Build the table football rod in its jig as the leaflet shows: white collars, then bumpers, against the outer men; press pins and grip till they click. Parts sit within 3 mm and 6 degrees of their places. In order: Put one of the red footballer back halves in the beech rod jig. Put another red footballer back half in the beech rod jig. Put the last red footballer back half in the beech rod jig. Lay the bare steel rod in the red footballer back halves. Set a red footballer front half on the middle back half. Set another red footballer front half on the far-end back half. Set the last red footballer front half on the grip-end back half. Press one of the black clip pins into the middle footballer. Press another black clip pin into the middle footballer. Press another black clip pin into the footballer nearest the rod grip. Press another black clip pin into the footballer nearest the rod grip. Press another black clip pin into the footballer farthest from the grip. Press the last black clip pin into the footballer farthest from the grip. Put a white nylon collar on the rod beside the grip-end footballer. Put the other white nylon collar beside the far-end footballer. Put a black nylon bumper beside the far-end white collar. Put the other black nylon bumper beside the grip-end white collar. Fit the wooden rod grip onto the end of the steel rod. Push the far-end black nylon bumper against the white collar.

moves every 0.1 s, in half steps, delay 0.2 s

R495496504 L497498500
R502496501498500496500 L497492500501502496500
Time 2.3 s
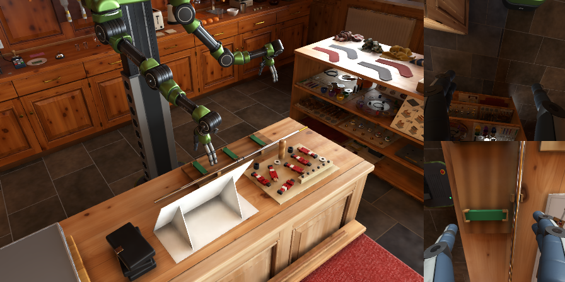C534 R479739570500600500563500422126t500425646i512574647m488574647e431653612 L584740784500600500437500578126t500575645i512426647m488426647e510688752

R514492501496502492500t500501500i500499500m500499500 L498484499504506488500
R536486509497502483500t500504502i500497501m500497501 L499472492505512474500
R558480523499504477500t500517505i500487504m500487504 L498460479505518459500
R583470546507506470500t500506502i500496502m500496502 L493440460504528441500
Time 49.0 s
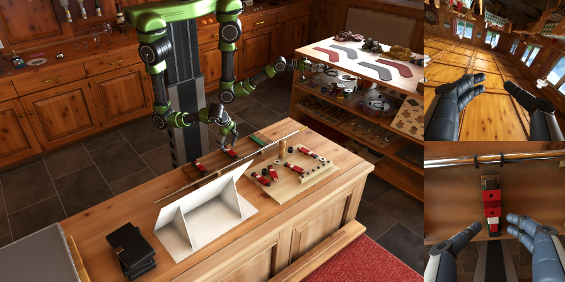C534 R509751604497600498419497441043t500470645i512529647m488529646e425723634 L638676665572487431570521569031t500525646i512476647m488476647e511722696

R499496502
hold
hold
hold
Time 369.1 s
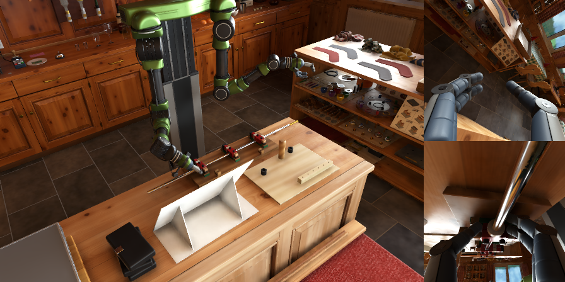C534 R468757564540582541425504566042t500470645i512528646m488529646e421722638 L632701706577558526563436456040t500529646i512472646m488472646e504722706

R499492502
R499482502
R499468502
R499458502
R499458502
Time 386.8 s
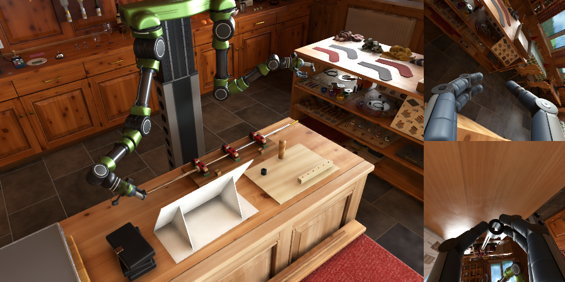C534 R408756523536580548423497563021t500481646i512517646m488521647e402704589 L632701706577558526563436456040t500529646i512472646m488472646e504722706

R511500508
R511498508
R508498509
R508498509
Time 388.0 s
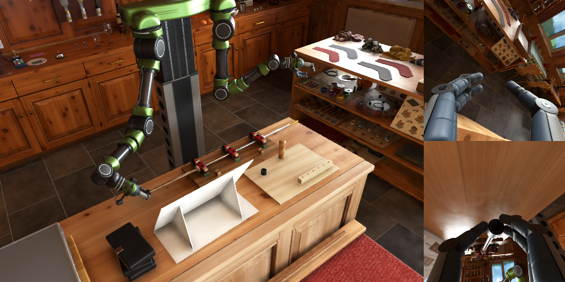C534 R412757525537580547423498564021t500481646i512517646m488521647e404707593 L632701706577558526563436456040t500529646i512472646m488472646e504722706

R583498559
R599498571
R617496581
R625496590
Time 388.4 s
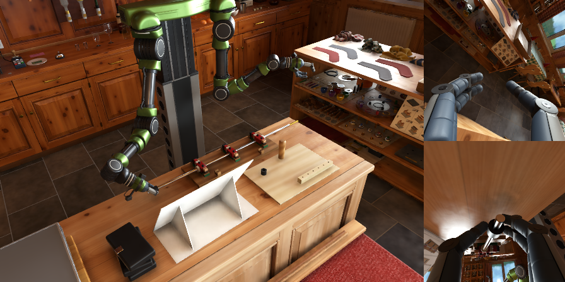C534 R422757532536581547423498564021t500481646i512517647m488521647e408712600 L632701706577558526563436456040t500529646i512472646m488472646e504722706

R631496595
R633498596
R619498585
R598498570
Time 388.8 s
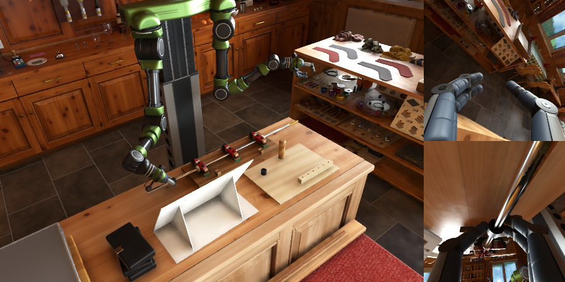C534 R442757546536581547423497564021t500481646i512518647m488521647e416719615 L632701706577558526563436456040t500529646i512472646m488472646e504722706

R569498551
R548498536
R529498521
R518498513501500498500
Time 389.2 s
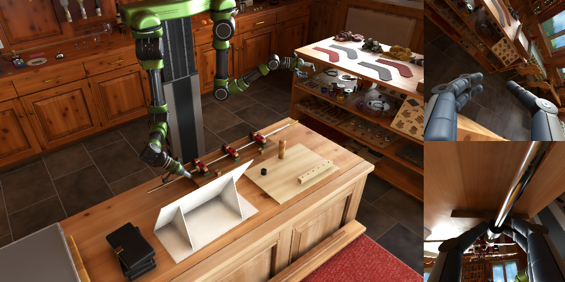C534 R458757557536581547423497564021t500481646i512518647m488521647e420721627 L632701706577558526563436456040t500529646i512472646m488472646e504722706

hold
R504498505
hold
hold
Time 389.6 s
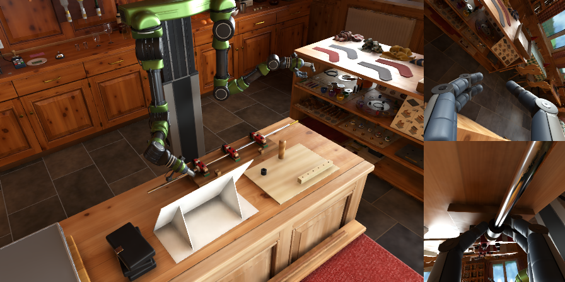C534 R461757559536580547423498564021t500481646i512518647m488521647e421722630 L632701706577558526563436456040t500529646i512472646m488472646e504722706

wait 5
R499500502
hold
hold
R506498505
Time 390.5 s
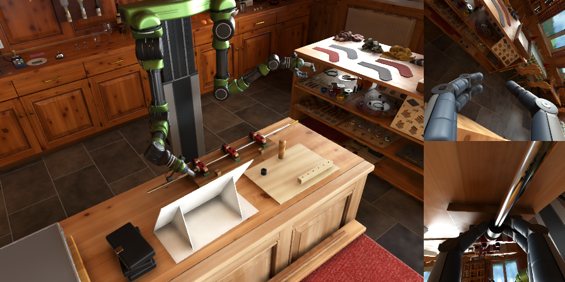C534 R461757559536580547423498564021t500481646i512518647m488521647e421722630 L632701706577558526563436456040t500529646i512472646m488472646e504722706

R513498510
R518498513
R516498515
R513498512
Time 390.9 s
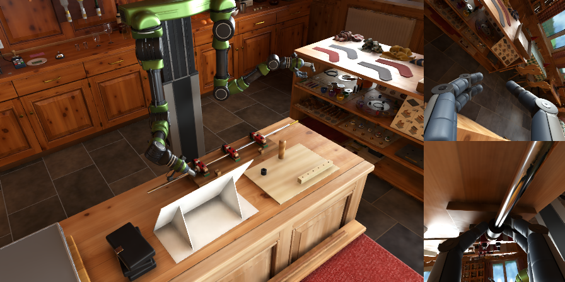C534 R462757560536580547423498564021t500481646i512518647m488521647e421722630 L632701706577558526563436456040t500529646i512472646m488472646e504722706

R510498510
hold
Rt500501500m500498499
R500498503t500501500m500499500
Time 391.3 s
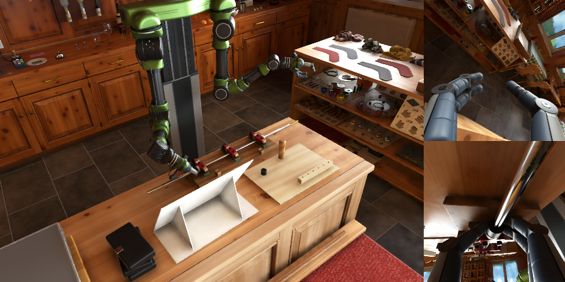C534 R464757562536580547423498564021t500481646i512518647m488521647e421722632 L632701706577558526563436456040t500529646i512472646m488472646e504722706

Rt500499500i500501500m500501500
Rt500498500i500503500m500503500
Rt500496500i500504500m500504500
Rt500494500i500506500m500505500
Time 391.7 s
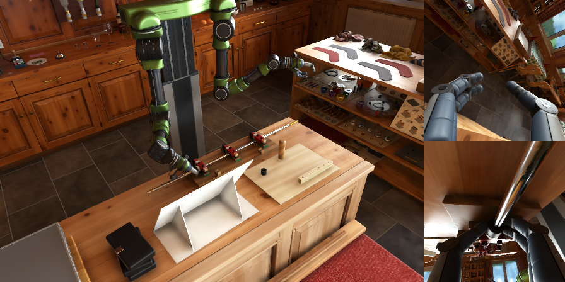C534 R465757562536580547423498564022t500481646i512518647m488521647e421722632 L632701706577558526563436456040t500529646i512472646m488472646e504722706

Rt500492500i500508500m500505500
Ri500506500
hold
hold
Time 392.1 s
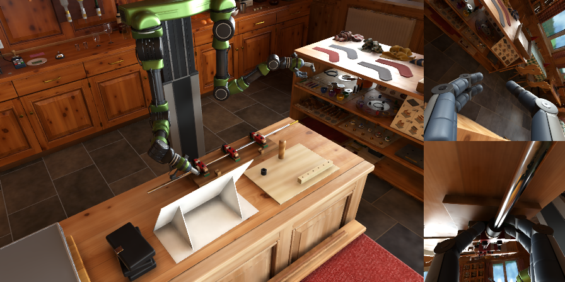C534 R465757562536580547423498564035t500474646i512525647m488527647e421722632 L632701706577558526563436456040t500529646i512472646m488472646e504722706

R499498502
R499488502
R499476502
R499462502
R499458502
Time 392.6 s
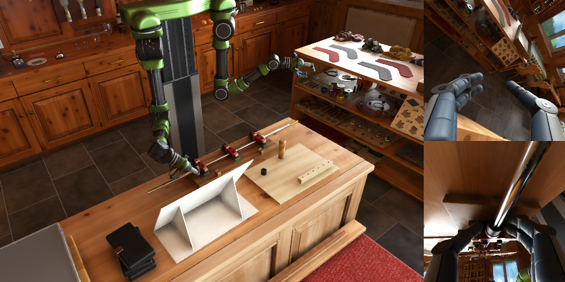C534 R465756562537580547423498564039t500471646i512527647m488528647e421722632 L632701706577558526563436456040t500529646i512472646m488472646e504722706

R500464500
R499474502
hold
R499492502
